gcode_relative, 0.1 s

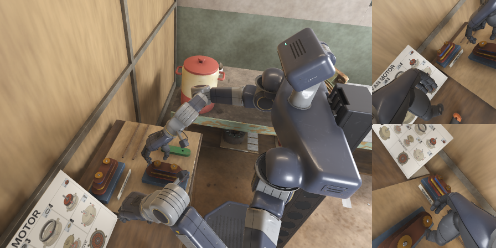R 475 62 139, 0 0 -100, 91 40 0, 44, tips 14 17 124, 24 76 125, 6 76 125, -10 41 66, -21 39 59. L 438 333 215, -1 -1 -100, -94 33 0, 40, tips 15 -19 124, 21 -74 126, 4 -74 126, -12 -75 122, -27 -76 110. Base. Camera 269 640 912, 12 -72 -69, -98 -20 4

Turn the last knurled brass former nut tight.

T1 G91 G1 X0.0 Y0.0 Z0.0 A-0.1 B0.0 C1.0 S36.6
T1 M100 (thumb) 0.5 2.4 0.0
T1 M100 (index) 0.0 -2.5 0.0
T1 M100 (middle) 0.0 -2.5 0.0
T2 G91 G1 X0.0 Y0.0 Z0.0 A0.0 B0.0 C0.0 S40.0
